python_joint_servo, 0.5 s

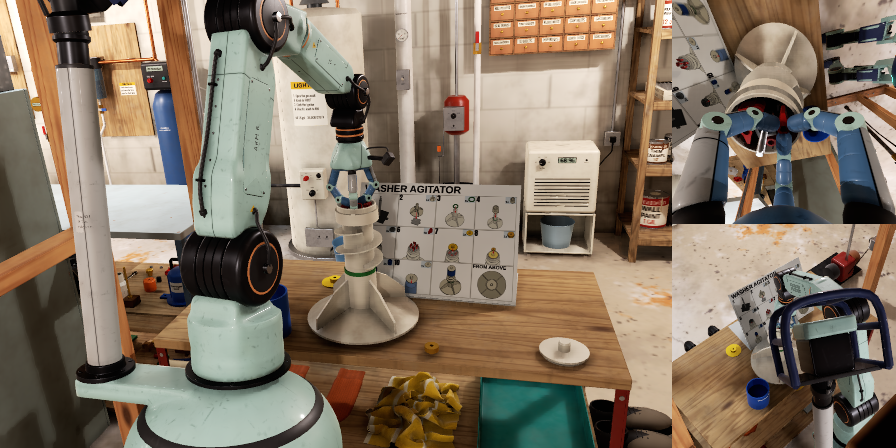R joints 13 5 107 3 59 -148, 399 -88 1017, -1 1 -100, -70 72 1, 11, tips 0 -14 132, 11 6 132, -12 7 132. Torso joints 223. Base. Camera -771 -386 1409, 90 26 -33, 26 -96 -7
arm.servo_j([0.224, 0.088, 1.871, 0.051, 1.023, -2.591])
arm.gripper.move(0.011)
arm.move_thumb(0.000, -0.014, 0.132)
arm.move_index(0.011, 0.006, 0.132)
arm.move_middle(-0.012, 0.007, 0.132)
torso.move(0.223)
base.move(0.000, 0.000, 0.000)

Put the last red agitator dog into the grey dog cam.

arm.gripper.move(0.016)
arm.move_thumb(0.000, -0.017, 0.132)
arm.move_index(0.014, 0.008, 0.132)
arm.move_middle(-0.015, 0.008, 0.132)
